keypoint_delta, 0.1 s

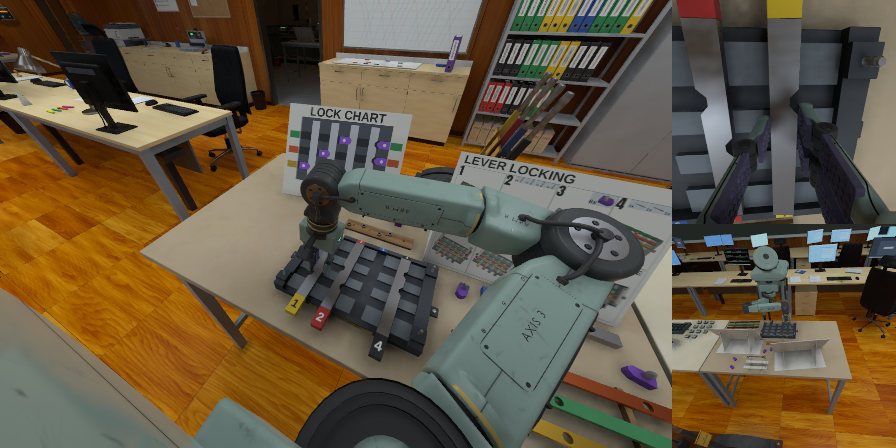R -41 465 346, -9 100 4, -89 -9 44, 26. Base. Camera 513, 0 68 73, 100 0 0

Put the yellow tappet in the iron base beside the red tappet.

R489500504509498497528505487 B500500500
